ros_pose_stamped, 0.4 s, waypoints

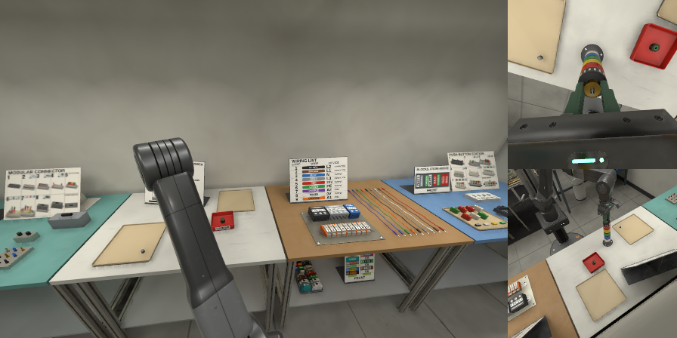R 612 278 1056, 0 0 -100, 39 -92 0, 25. Camera -77 -9 1528, 89 -11 -44, -12 -99 0
pose: {position: {x: 0.6123, y: 0.2784, z: 1.0562}, orientation: {x: 0.980, y: 0.201, z: -0.002, w: 0.002}}
gripper: {position: 0.0249}

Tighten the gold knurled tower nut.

pose: {position: {x: 0.6124, y: 0.2783, z: 1.0571}, orientation: {x: 0.995, y: 0.104, z: -0.001, w: 0.003}}
gripper: {position: 0.0000}
